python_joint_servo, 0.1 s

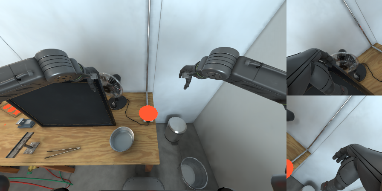R joints 92 61 -75 127 58 -81 63, 511 -202 1305, 17 1 -98, 98 4 17, 60, tips 13 2 105, 18 75 106, 3 76 106, -11 76 102, -23 77 91. L joints 99 66 -83 129 59 -81 68, 497 220 1308, 17 2 -99, -98 -5 -17, 60, tips 13 -3 105, 18 -75 106, 4 -75 105, -11 -76 102, -24 -78 91. Torso joints 924. Base. Head 0 46. Camera 136 -7 1595, 70 0 -72, 0 -100 0
right.servo_j([1.602, 1.058, -1.315, 2.208, 1.015, -1.413, 1.103])
right.gripper.move(0.060)
right.move_thumb(0.013, 0.002, 0.105)
right.move_index(0.018, 0.075, 0.106)
right.move_middle(0.003, 0.076, 0.106)
right.move_ring(-0.011, 0.076, 0.102)
right.move_little(-0.023, 0.077, 0.091)
left.servo_j([1.732, 1.148, -1.449, 2.259, 1.037, -1.413, 1.181])
left.gripper.move(0.060)
left.move_thumb(0.013, -0.003, 0.105)
left.move_index(0.018, -0.075, 0.106)
left.move_middle(0.004, -0.075, 0.105)
left.move_ring(-0.011, -0.076, 0.102)
left.move_little(-0.024, -0.078, 0.091)
torso.move(0.924)
base.move(0.000, 0.000, 0.000)
head.move(-0.001, 0.799)

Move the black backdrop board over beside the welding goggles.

right.servo_j([1.604, 1.053, -1.315, 2.209, 1.014, -1.418, 1.106])
right.move_thumb(0.013, 0.003, 0.105)
right.move_index(0.018, 0.076, 0.106)
right.move_little(-0.023, 0.078, 0.091)
left.servo_j([1.732, 1.154, -1.448, 2.259, 1.039, -1.409, 1.178])
left.move_thumb(0.013, -0.002, 0.105)
base.move(-0.003, 0.024, -0.001)
head.move(-0.003, 0.799)
